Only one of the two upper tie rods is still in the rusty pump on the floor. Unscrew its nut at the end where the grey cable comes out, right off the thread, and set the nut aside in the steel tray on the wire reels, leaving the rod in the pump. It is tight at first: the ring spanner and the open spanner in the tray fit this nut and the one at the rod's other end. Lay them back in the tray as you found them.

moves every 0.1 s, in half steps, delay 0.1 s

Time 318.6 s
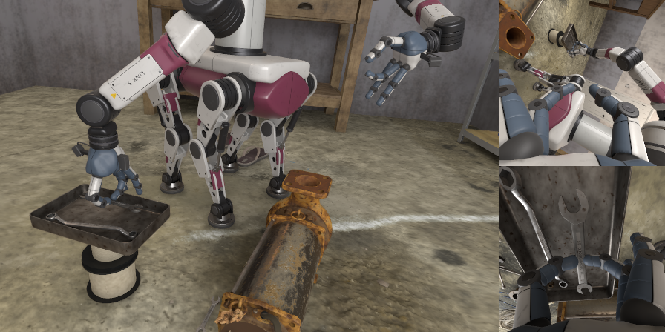C525 R423607416500600500532500595006t500486629i523579645m500510631r477577645e481495421 L577520459412537472470409472021t500520645i523397629m500481646r477398629e634471550

R500500500
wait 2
R498520500
R498540498
R500540498
R500528498
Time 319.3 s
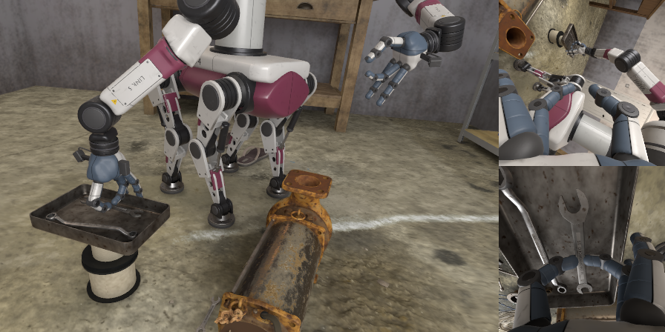C525 R422612416500600500532500595006t500486629i523579645m500510631r477577645e476496424 L577521459412537472470409472021t500520645i523397629m500481646r477398629e634472550

R500514500
hold
hold
hold
R500502500
R500504500
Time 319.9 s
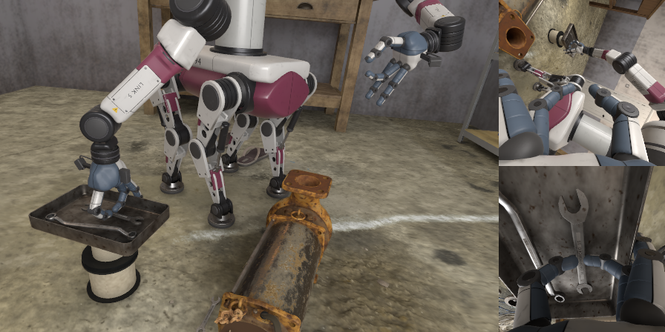C525 R422615416500600500532500595006t500486629i523579645m500510631r477578645e474497426 L577520459412537472470409472021t500520645i523397629m500481646r477398629e634471550

R500506500
R500506500
R500506500
R498506500
R500500500
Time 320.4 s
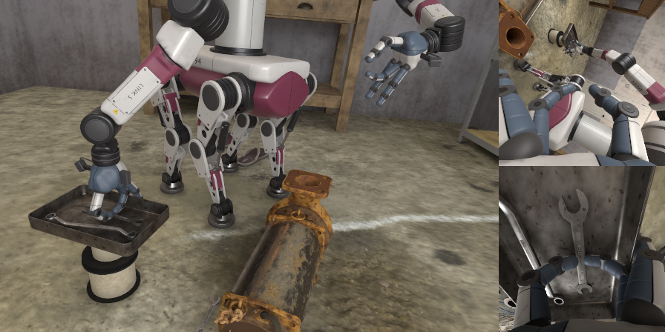C525 R422616416500600500532500595006t500486629i523579645m500510631r477578645e473497427 L577520459412537472470409472021t500520645i523397629m500481646r477398629e634471550

hold
hold
hold
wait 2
Rt500502499m500496497
R500498500t500501500m500499500
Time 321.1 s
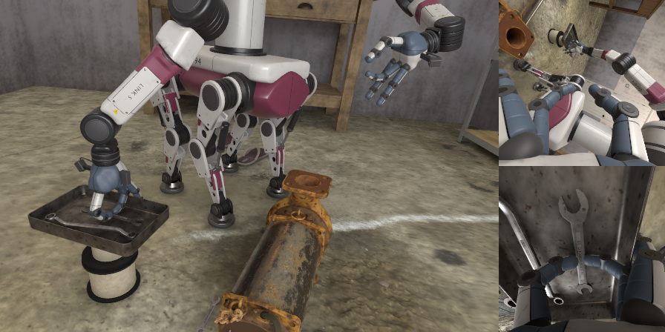C525 R422616416500600500532500595006t500486629i523579645m500510631r477578645e473497427 L577520459412537472470409472021t500520645i523397629m500481646r477398629e634472550

Rt500499500m500501500
Rt500497500m500503500
Rt500495500m500504500
Ri500506497m500507500r500506497
Rt500498500i500513492m500507500r500511494
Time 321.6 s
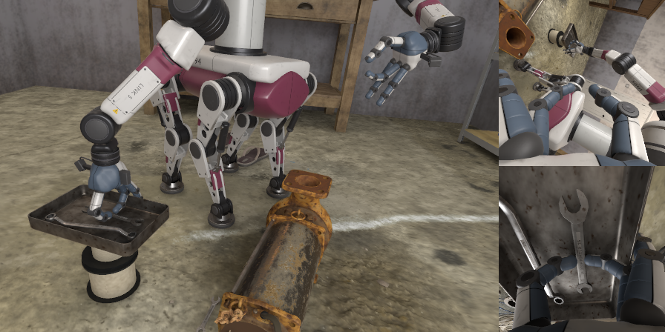C525 R422616416500600500532500595010t500483629i523579645m500512631r477578645e473497426 L577520459412537472470409472021t500520645i523397629m500481646r477398629e634471550

Ri500513492m500506500r500516491
Ri500514491m500505500r500514491
Ri500511492r500511492
R500498500t500498500i500508493m500504500r500509493
R500490500i500504496
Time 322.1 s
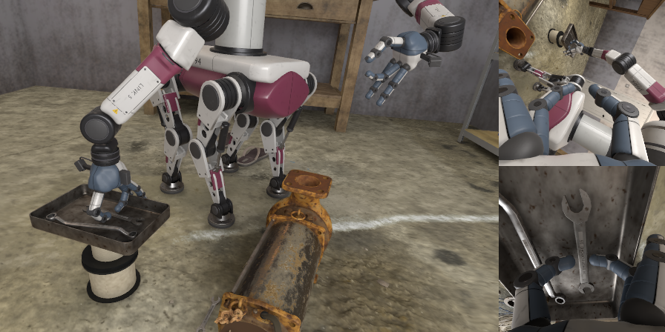C525 R422616416500600500532500595020t500481629i523598633m500519630r477595635e473497426 L577521459412537472470409472021t500520645i523397629m500481646r477398629e634472550

R500478500i500503498r500504497
R500462500i500502498m500499500r500502498
R500448500i500504496m500498500
R500434500
R500422500
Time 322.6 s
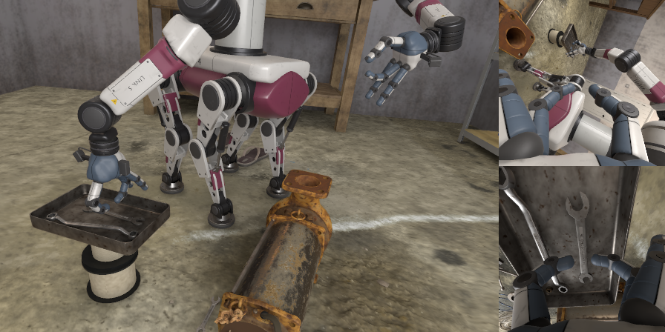C525 R422606416500600500532500595023t500480629i523600631m500520630r477602629e483494419 L577520459412537472470409472021t500520645i523397629m500481646r477398629e634472550

R500416500m500499500
R500416500
R500424500
R498434500
R498448500
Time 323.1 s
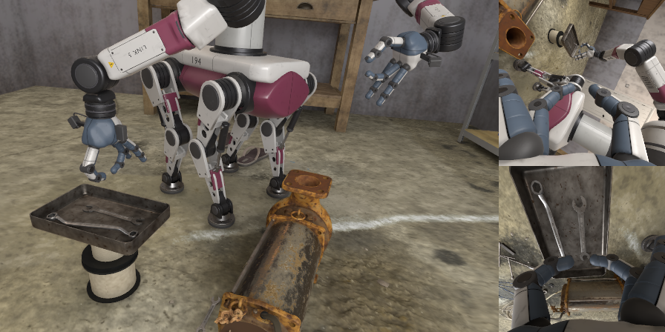C525 R423587416499600500532500595022t500480629i523602629m500519630r477602629e491488412 L577520459412537472471409472021t500520645i523397629m500481646r477398629e634472550

R500462500
R500480500
hold
hold
R500500500
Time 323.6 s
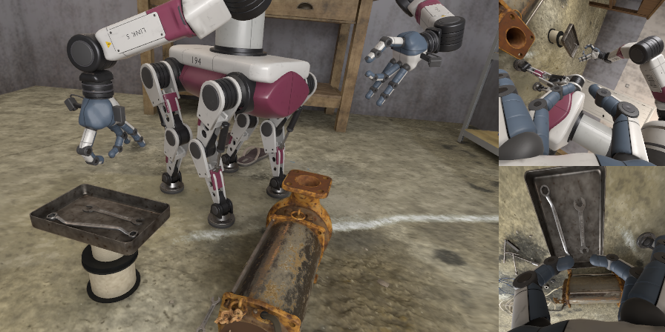C525 R422579416500600500532500595022t500480629i523602629m500519630r477602629e494485409 L577521459412537472470409472021t500520645i523397629m500481646r477398629e634472550

hold
hold
hold
hold
hold
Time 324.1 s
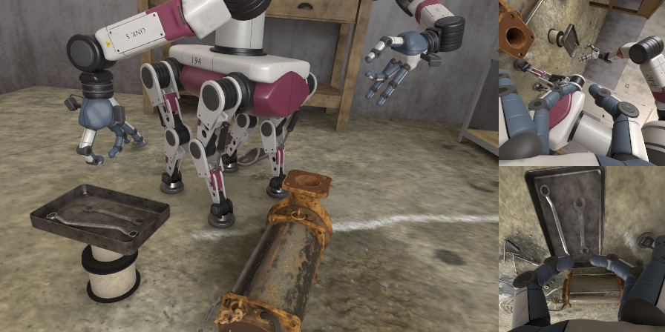C525 R422579416500600500532500595022t500480629i523602629m500519630r477602629e494485409 L577520459412537472470409472021t500520645i523397629m500481646r477398629e634471550

hold
hold
hold
hold
hold
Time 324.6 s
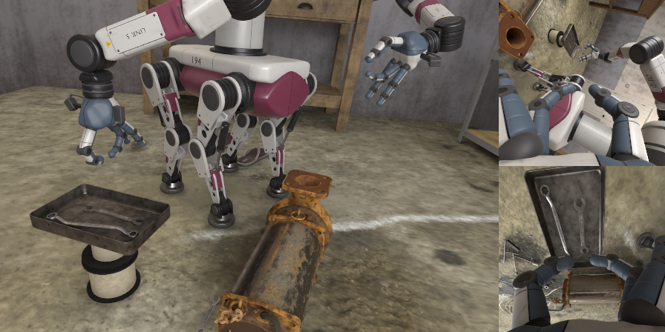C525 R422579416500600500532500595022t500480629i523602629m500519630r477602629e494485409 L577520459412537472470409472021t500520645i523397629m500481646r477398629e634471550

done
